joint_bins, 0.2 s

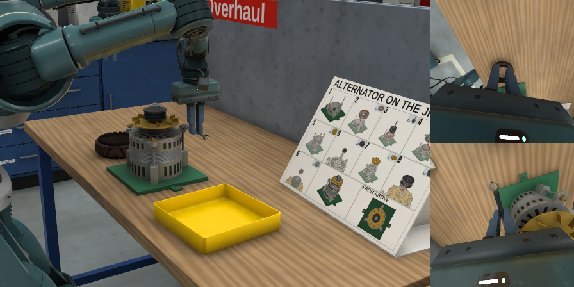R joints 109 14 -119 89 -70 68 -25, 476 -40 135, 1 0 -100, -100 -3 -1, 9. L joints 120 76 -106 108 -78 101 -84, 390 387 256, -1 0 -100, 90 -43 -1, 14. Torso joints 406. Base. Camera -105 -1289 547, 43 85 -31, 89 -45 1

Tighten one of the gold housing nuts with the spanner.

130 129 127 134 128 126 146 0 128 128 128 128 128 128 128 32 128 128 128 128
